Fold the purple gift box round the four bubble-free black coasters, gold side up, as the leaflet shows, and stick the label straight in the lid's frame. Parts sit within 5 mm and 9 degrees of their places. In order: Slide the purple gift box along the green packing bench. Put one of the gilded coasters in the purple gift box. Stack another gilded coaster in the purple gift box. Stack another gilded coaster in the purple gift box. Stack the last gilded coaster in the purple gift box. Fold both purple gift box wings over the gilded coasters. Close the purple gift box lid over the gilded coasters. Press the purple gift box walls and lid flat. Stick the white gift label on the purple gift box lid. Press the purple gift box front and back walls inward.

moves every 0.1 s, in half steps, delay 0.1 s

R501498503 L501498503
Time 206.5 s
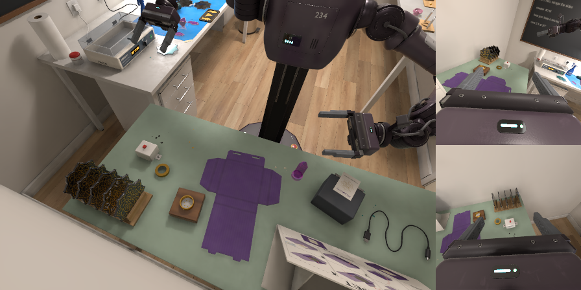C555 R449594410459550424414505550110e496576534 L577619342401507512511482598110e700611393

B504497503
B515490510
R498502499 B529482519
B538477525
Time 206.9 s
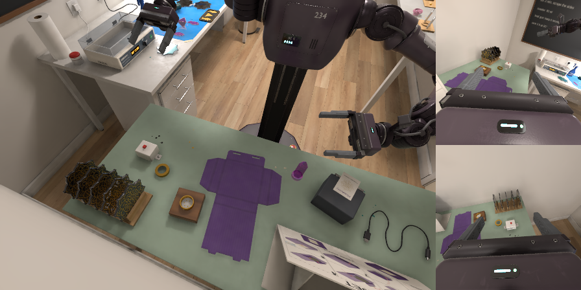C555 R448593406460550423413504548110e492576531 L577618340401507510509482598110e698611392

B541475526
L497502496 B538477524
B528482518
B514491509
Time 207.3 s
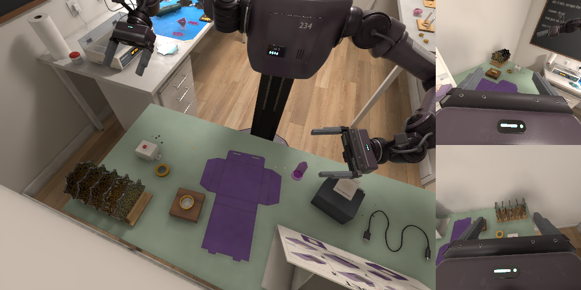C555 R434595379467551421409505542110e472576510 L569619324400508502501481598110e688611388

hold
hold
hold
hold
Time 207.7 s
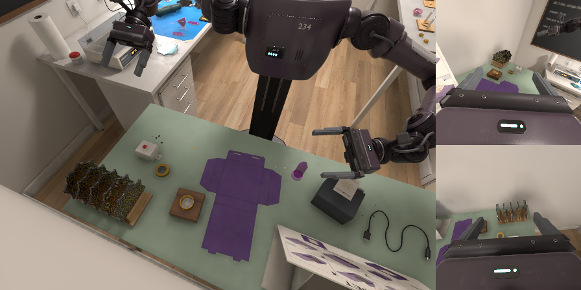C555 R436593380467550420409505541110e469576507 L570619325400507502500482598110e686610388

hold
hold
hold
hold
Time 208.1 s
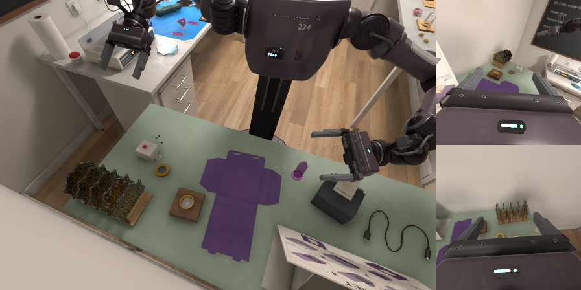C555 R434595378467551420409505541110e468576506 L569619323400507502500481598110e685611387

hold
L485522508498500490460
L465548512498500481500
L449566518495500473500
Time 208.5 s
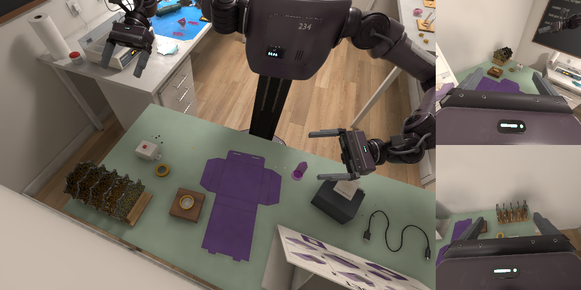C555 R435594378467550420409505541110e468576506 L567623325401512502499482598110e685611386

L440580522494500466500
L439586526493500463500
L441584525493500463500
L447580523495500464500
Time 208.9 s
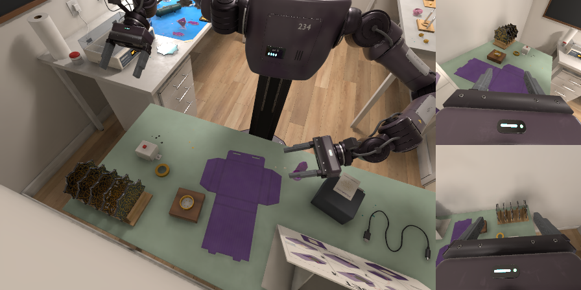C555 R435594378467550420409505541110e468576506 L554641329407536501496487599070e678617379

L450574520495498464500
L453572519494498462500
L453572519494500462500
L456570519493500463500
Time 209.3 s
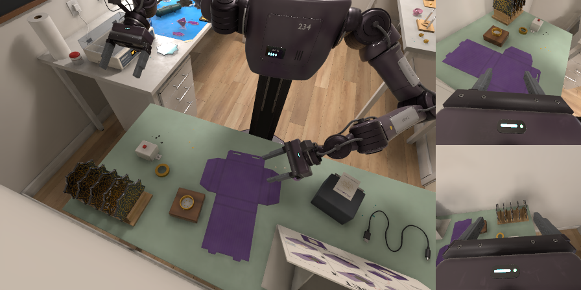C555 R435594378467550420409505541110e468576506 L542658333421561499492492599070e665623369

L458566518495500464500
L464558516496500467500
L469548514495498473500
L480534510496498480500
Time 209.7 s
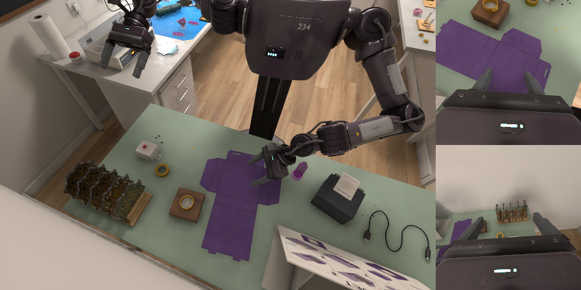C555 R434594378467551420409505541110e468576506 L533672336439579496491498600070e648626360

L489520508498500486500
L496508505
hold
hold
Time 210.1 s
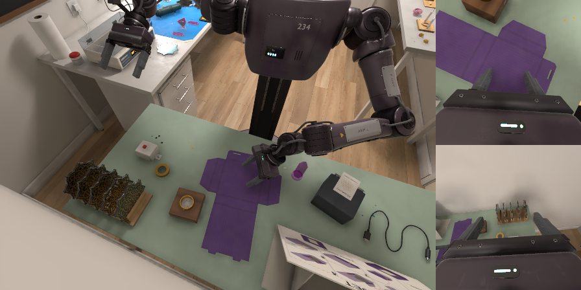C555 R435594378467550420409505541110e468576506 L530676338446584495491500600070e640626357

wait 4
L504498502
hold
hold
hold
L502516501
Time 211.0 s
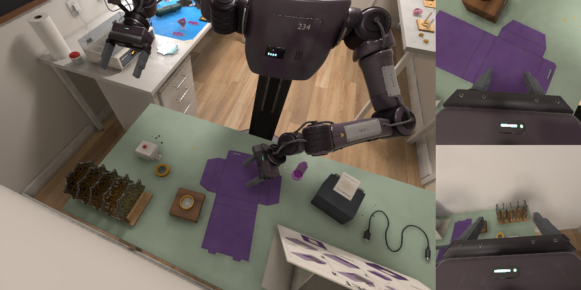C555 R435594378467550420409505541110e468576506 L530676338446584495491500600070e640626357

L502532501
L502538501
L502536501
L501530503
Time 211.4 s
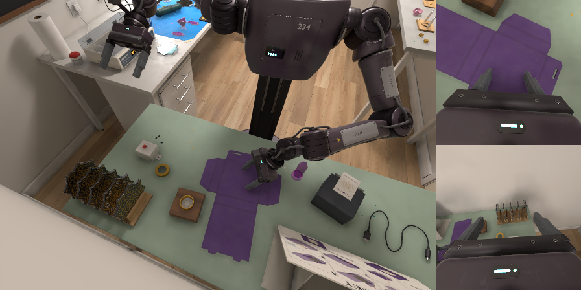C555 R435594378467550420409505541110e468576506 L530683337446584495491500600070e640628358

L502522505
L500510518
L501506534
L502506543
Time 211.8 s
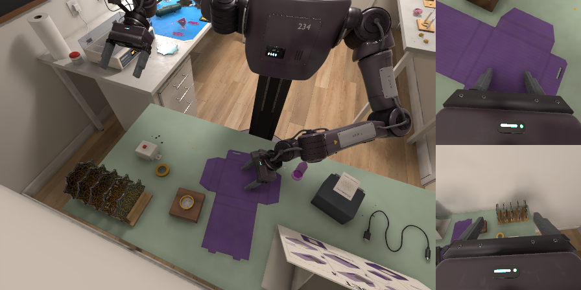C555 R435594378467550420409505541110e468576506 L529686340445583495491500600070e640630359

L501506545
L501506545
L501506545
L502506543
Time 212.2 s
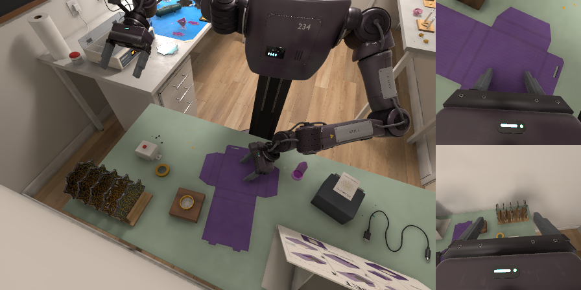C555 R435594378467550420409505541110e468576506 L529686348445583495491500600070e641632361

L501506545
L499506539
L502506532
L503506521
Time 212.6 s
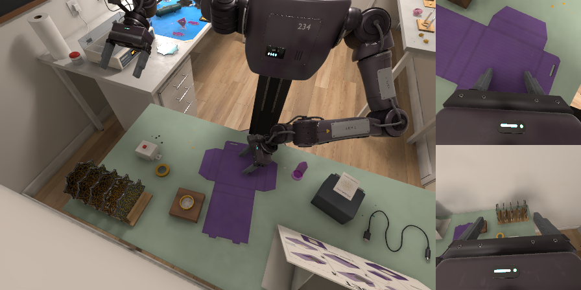C555 R435594378467550420409505541110e468576506 L528686355445583495491500600070e642633362

hold
hold
hold
hold
L506506516
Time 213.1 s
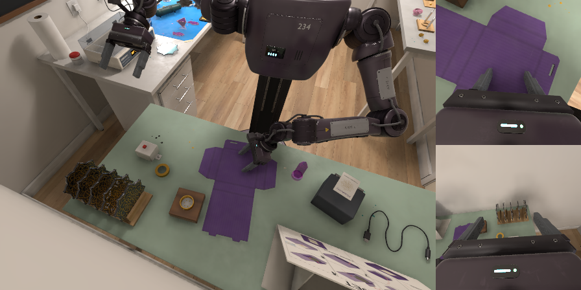C555 R435594378467550420409505541110e468576506 L528686357445583495491500600070e642634363

L508506524
L508506520
hold
hold
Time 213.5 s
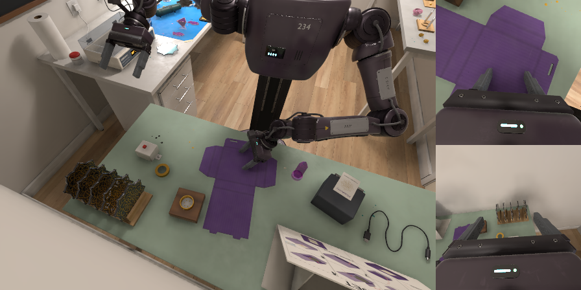C555 R435594378467550420409505541110e468576506 L529686360445583495491500600070e643634364

L504506506
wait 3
L505474504
L505442503e485488484
L510422498e487480481
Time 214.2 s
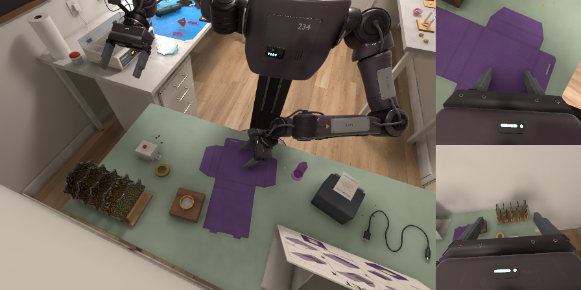C555 R435594378467550420409505541110e468576506 L529682360445584495491500600070e642634363

L517426502
L517444502
L513464502e500476482
L508482502e500480487
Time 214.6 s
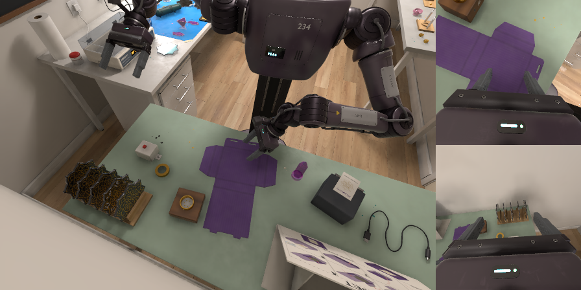C555 R435594378467550420409505541110e468576506 L532669360445584495491500600070e641629359

hold
hold
R504518482502500501460 L515498501
R506538461503500499460 L530498501
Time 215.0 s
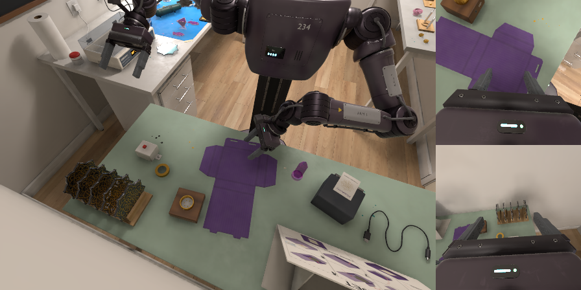C555 R434595378467550420409505541110e468576506 L533667360446584495491500600070e642627357

R507556439504500497460 L543500498
R509568427505500498500 L550500497
R509574422504500500460 L556500498
R509574422505498498460 L555500500
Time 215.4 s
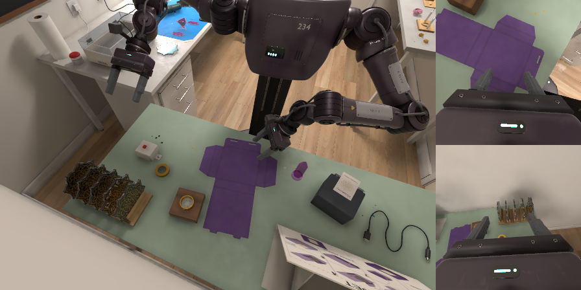C555 R436609363468554422409504541079e456574495 L542667360446584495491500600070e651625360

R507576426511498496460 L544498501
R507576426515500496471 L532500502
R507578426520500494500 L518500500
R507578426526498492500
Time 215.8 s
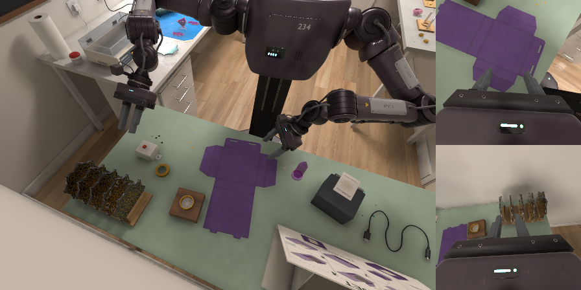C555 R437626346470562428409503540028e443580474 L551667360446584495491500600070e661622365

R507574430526498492500 L502498501
R510566438524498492500
R509554449520498494500e499534404
R507540459517498497500
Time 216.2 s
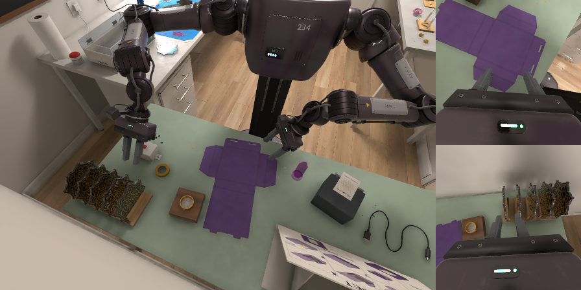C555 R438643331476577441408502539028e438592448 L551667359446584495491500600070e661622365

R504528473512500497500
R505518485508500497500
R503506495
R502500501
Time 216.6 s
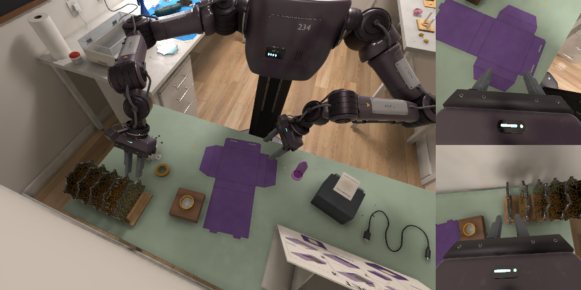C555 R439649325478582447408500538028e439595435 L551667360446584495491500600070e662622365

hold
hold
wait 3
R504496502
hold
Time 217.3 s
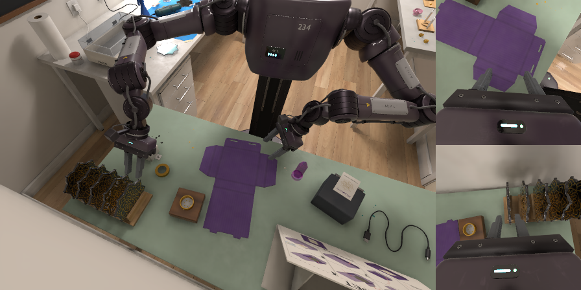C555 R439649325478582447408500538028e439596435 L551667360446584495491500600070e662622365

hold
hold
R497518492
R491538482
R489548477
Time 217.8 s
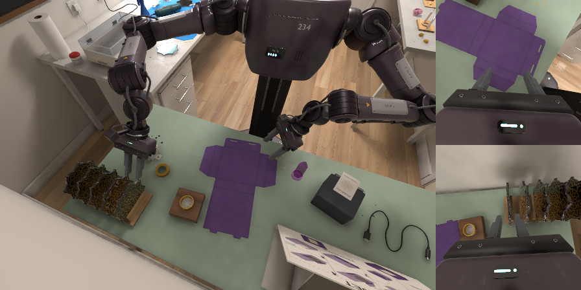C555 R438650324478582447408500538028e439596434 L551667360446584495491500600070e661622365

R490544480
R494532484
R497520492497502501500
R501508498
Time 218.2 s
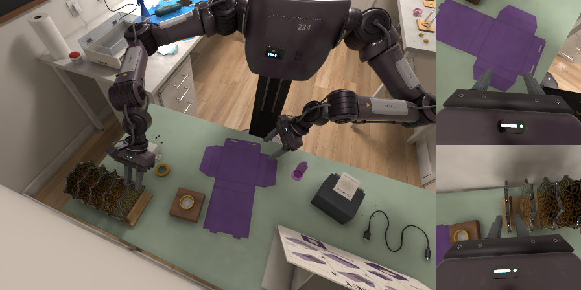C555 R436660319478582447408500538028e440600431 L551667359446584495491500600070e661622365

R502500501
hold
R502498501500500500472
hold
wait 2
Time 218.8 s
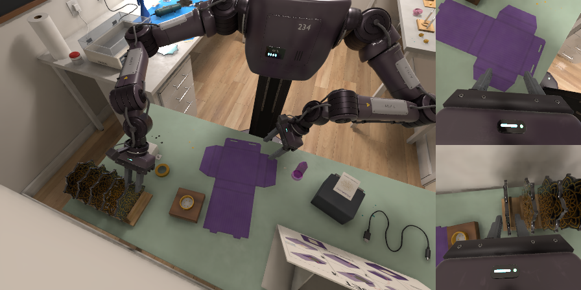C555 R436662319478582447408500539028e440600430 L551667360446584495491500600070e662622365

hold
hold
hold
hold
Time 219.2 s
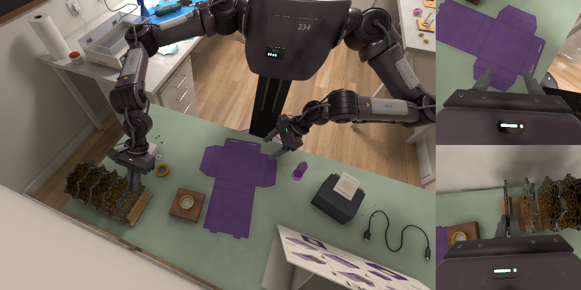C555 R436661319478582447408500539007e440600430 L551667360446584495491500600070e662622365

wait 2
R502472501
R502444501
R503424499
R507418503
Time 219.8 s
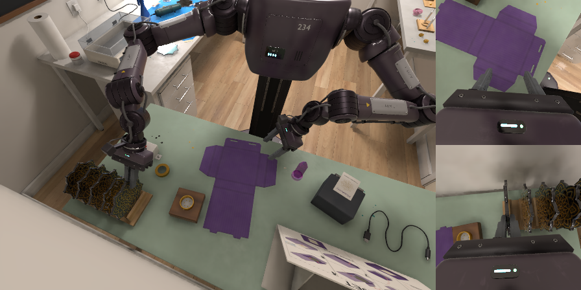C555 R435654319478582447408500539007e440599430 L551667360446584495491500600070e662622365

R524430518503498493500
R544450537505498485500
R565470554506498478500
R580484565507496472500
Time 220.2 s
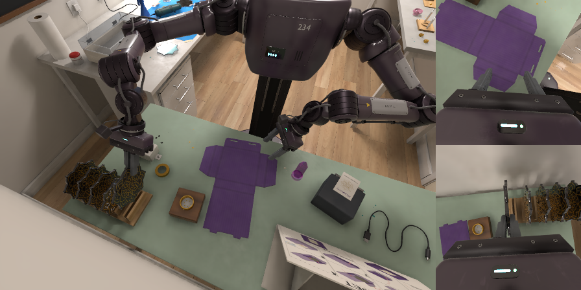C555 R442641324485584449408507538007e440595430 L551667360446584495491500600070e662622365

R587498568507496468500
R590510566507496468500
R590524561508494466500
R592536558508494464500
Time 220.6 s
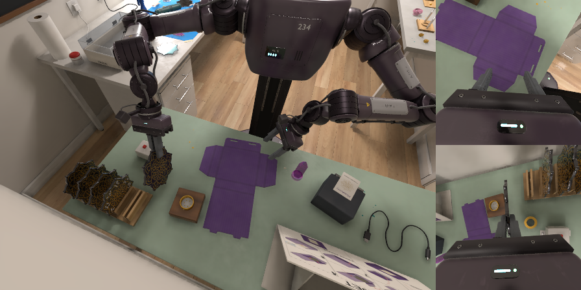C555 R461641338506588453410526536007e438593439 L551667360446584495491500600070e662622365

R593542556508496464500
R593544556508496464500
R593544556508494464500
R594542554508494464500
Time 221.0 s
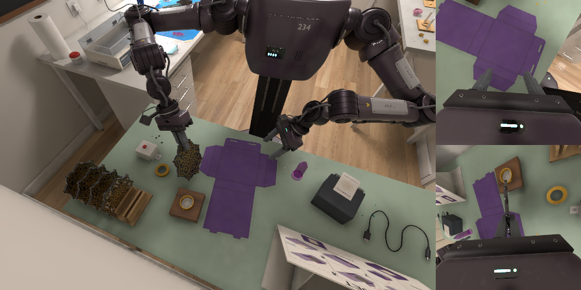C555 R480650350531586460419546536007e438593449 L551667360446584495491500600070e661622365

R596540546508496464500
R595536537508496464500
R595530524508496466500
R590524510506496469500e501524476
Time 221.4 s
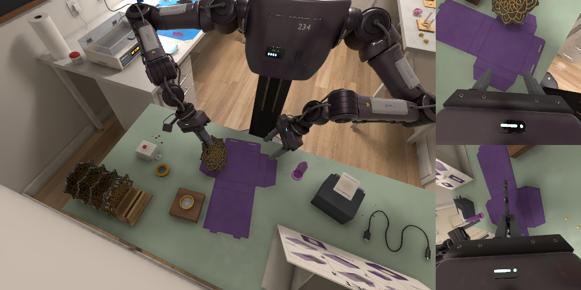C555 R500659359554577467432563537007e438593453 L551667360446584495491500600070e661622365

R576518503505498476500
R560512500504498482500
R544508501502498486500
R529504500501498489500
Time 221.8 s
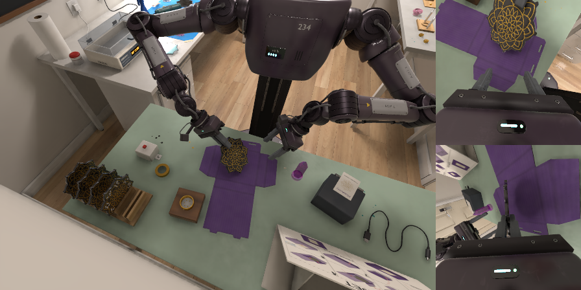C555 R515663360567568471443572539007e438598448 L551667360446584495491500600070e661622365

R513500500500500496500
R505500503
hold
R501498503
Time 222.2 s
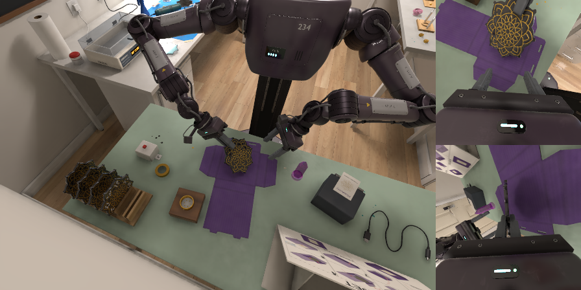C555 R518664360569566471445574539007e439600447 L551667360446584495491500600070e661622365

hold
hold
R501512503
R501524503
R501524503
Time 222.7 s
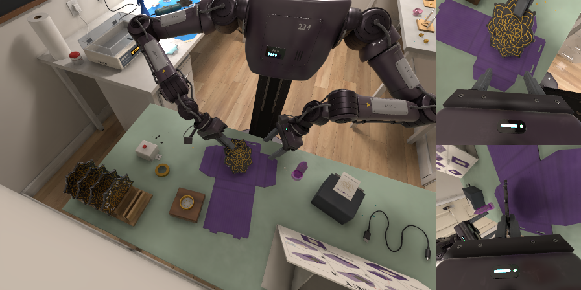C555 R518666360569566471445574539007e439601447 L551667360446584495491500600070e661622365

R501518503500500500521
R500512504
hold
hold
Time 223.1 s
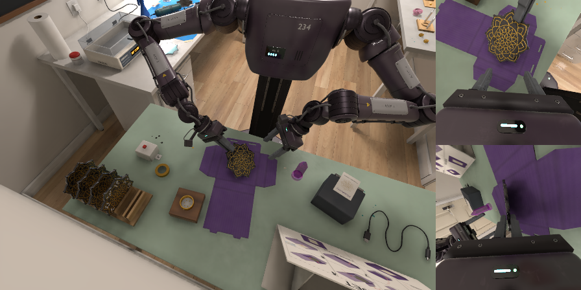C555 R518669360570566471446575539017e439602447 L551667360446584495491500600070e661622365

R502498501500500500500
hold
R501500503
R495514506
R486532511
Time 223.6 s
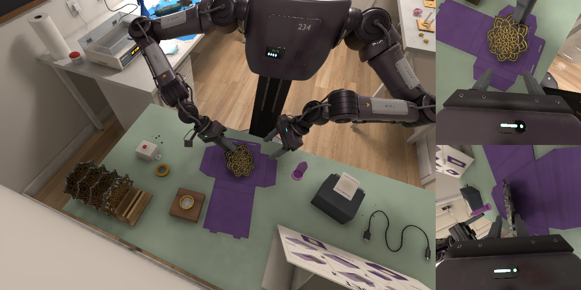C555 R518669360570566471446575539028e439602446 L551667360446584495491500600070e661622365

R484540515
R486542515
R485538513499502502500
R487534514496504503500
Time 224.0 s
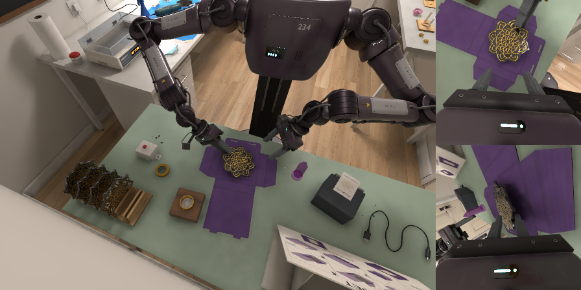C555 R514677363570566471446575539028e439603448 L551667360446584495491500600070e661622365

R481520515490510506500
R478508518489516510500
R481500517489516508500
R489498513491512505500
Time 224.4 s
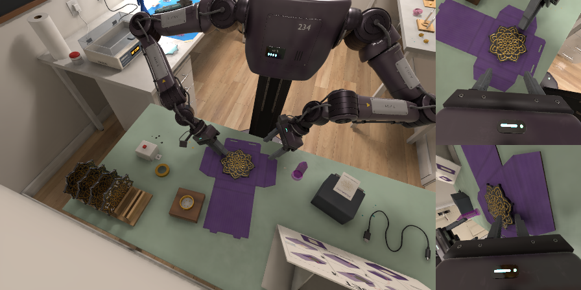C555 R510683366564567463445574539028e439600453 L551667360446584495491500600070e661622365

R502498501
R513500491499502502500
R519498487
R519498487
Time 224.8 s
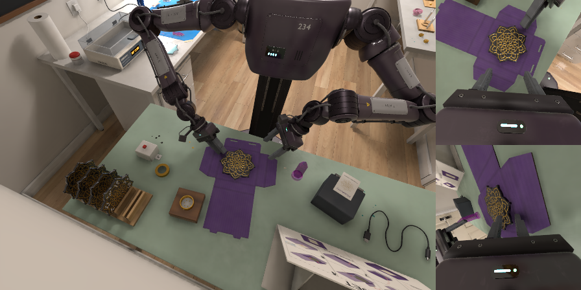C555 R510683366561567457446574539028e439598455 L551667360446584495491500600070e661622365

R519498489
R518498491
R518498491
R515496492
